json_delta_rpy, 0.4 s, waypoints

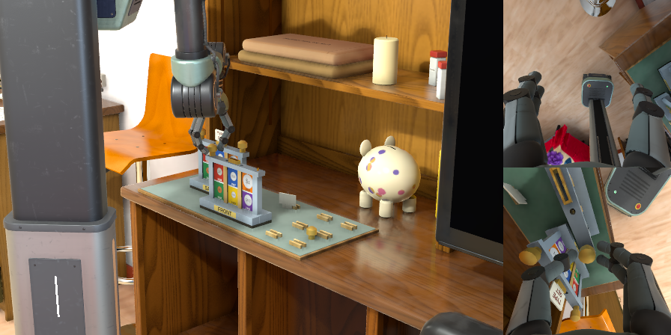R 403 -247 173, 0 0 -100, -48 87 0, 28, tips 0 -23 145, 12 22 147, -12 21 146. L 599 164 285, 0 0 -100, 0 -100 0, 126, tips 0 75 145, 12 -74 147, -12 -74 147. Base. Camera -1648 -490 741, 95 7 -29, 7 -100 0

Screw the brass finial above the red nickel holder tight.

{"right": {"position": {"x": 0.3, "y": 0.8, "z": -0.9}, "rotation": {"roll": 0.1, "pitch": 0.1, "yaw": 48.6}, "grip": 0.15, "thumb": {"thumb_x": 0.0, "thumb_y": 4.0, "thumb_z": 0.0}, "index": {"index_x": 0.0, "index_y": -5.0, "index_z": 0.0}, "middle": {"middle_x": 0.0, "middle_y": -4.0, "middle_z": 0.0}}, "left": {"position": {"x": 0.3, "y": 0.2, "z": -0.2}, "rotation": {"roll": 0.0, "pitch": -0.1, "yaw": 0.0}}, "base": {"forward": -0.1, "left": -0.2, "turn_left": 0.0}}
